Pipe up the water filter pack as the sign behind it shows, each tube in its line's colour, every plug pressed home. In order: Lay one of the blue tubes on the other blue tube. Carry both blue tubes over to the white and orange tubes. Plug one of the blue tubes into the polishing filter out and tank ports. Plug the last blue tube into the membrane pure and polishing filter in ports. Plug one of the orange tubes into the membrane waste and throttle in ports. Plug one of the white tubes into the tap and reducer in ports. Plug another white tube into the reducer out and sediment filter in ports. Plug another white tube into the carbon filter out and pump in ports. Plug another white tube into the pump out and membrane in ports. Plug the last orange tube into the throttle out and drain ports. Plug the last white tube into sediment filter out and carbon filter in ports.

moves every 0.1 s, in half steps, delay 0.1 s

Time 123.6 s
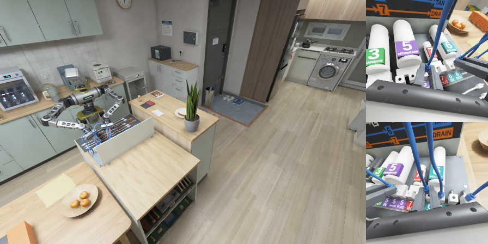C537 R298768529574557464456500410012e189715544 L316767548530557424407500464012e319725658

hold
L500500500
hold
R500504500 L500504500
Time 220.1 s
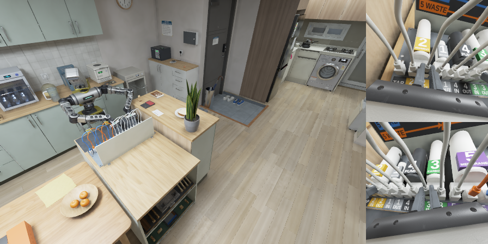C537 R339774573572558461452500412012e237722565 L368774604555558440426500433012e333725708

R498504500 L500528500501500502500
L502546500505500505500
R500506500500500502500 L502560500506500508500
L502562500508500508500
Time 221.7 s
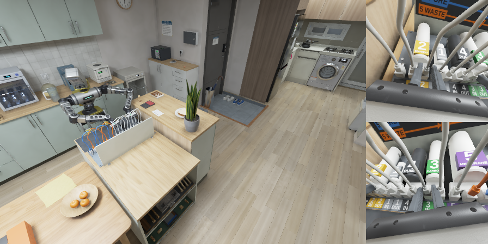C537 R339774573572557460452500413020e237723565 L368771604555557439425500433020e333725708

R490494508 L491500510
R473480518 L477482525
R456462520 L467464535
R443448515 L460452536
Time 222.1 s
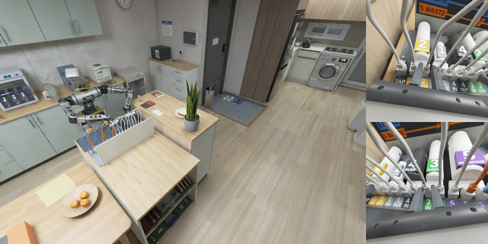C537 R335772575572557460452500412020e234721562 L365769608555557439426500433020e333723713

R436440503502500500529 L458446529
R433436488e450456461 L460446519
R430444475e441458461 L464452512500500500529
R426454466e431466461 L465460508e499492504
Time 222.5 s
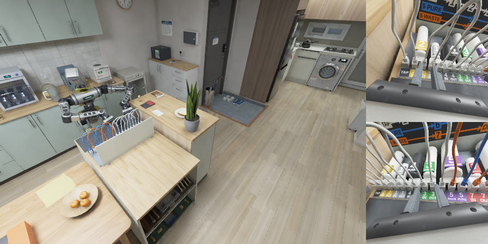C537 R321758575572557461452500412049e223713553 L356757613555557439426500433020e332719719

R420468464 L459474509e501486506
R414484463 L454488510e500492500
R412496474 L451494515e499498506
R415502496 L444500528e495502511
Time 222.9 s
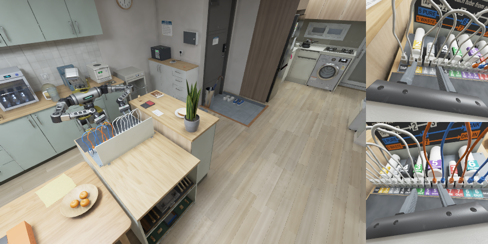C537 R303753568572558461452500412049e204709546 L347752616555557439426500433049e332717720

R434500509 L454502528
R468500507 L476502515
hold
R502502499
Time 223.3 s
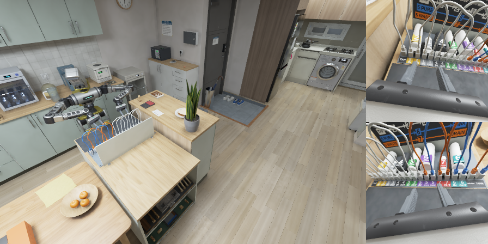C537 R292753569572557461452501412049e197710545 L339752620555557439426500433049e332718722

hold
hold
hold
R502500500
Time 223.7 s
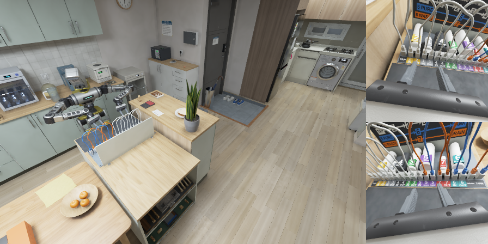C537 R292753569572558461452500412049e197710545 L340753620555557439426500433049e332718722

hold
hold
hold
hold
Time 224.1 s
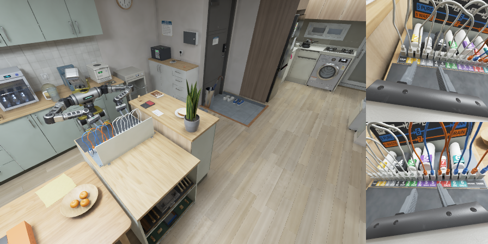C537 R292753569572558461452500412049e198710545 L340753620555557439426500433049e332718722

done
